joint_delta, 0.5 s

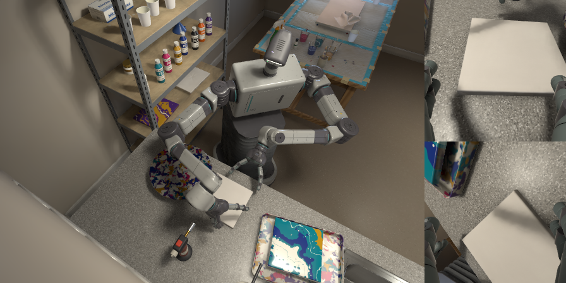R joints 94 59 -61 85 107 -91 116, 679 -364 1008, 11 50 -86, 5 -87 -49, 126, tips 0 -75 145, 12 74 147, -12 74 147. L joints 93 8 -78 104 -141 63 -36, 518 -244 980, 57 -62 -53, -73 -69 2, 126, tips 0 75 145, 12 -74 147, -12 -74 147. Torso joints 173. Camera 1010 -521 2035, -57 14 -81, 24 97 0

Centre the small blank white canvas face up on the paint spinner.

R480530503515521516571500t500500500i500500500m500500500 L508441468506465566523500i500500500m500501500
